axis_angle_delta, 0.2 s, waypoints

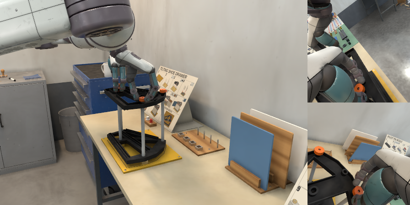R 682 -105 281, 0 0 -100, 81 -59 0, 20, tips 20 38 153, 34 78 154, 8 78 154. L 647 77 280, -1 1 -100, 9 100 1, 20, tips 23 -37 153, 34 -77 154, 9 -79 154. Base. Camera 330 -981 547, 40 87 -30, 91 -42 -1

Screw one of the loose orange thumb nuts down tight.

right position: -0.2 -0.2 0.0; rotation: 0.00 0.00 1.00 21.5; gripper: 2.5; thumb: 0.1 -0.2 0.0; index: 0.0 0.4 0.0; middle: 0.0 0.4 0.0
left position: -0.2 -0.1 0.1; rotation: -0.02 -0.02 1.00 21.5; gripper: 2.7; thumb: 0.0 0.3 0.0; index: 0.0 -0.4 0.0; middle: 0.0 -0.4 0.0
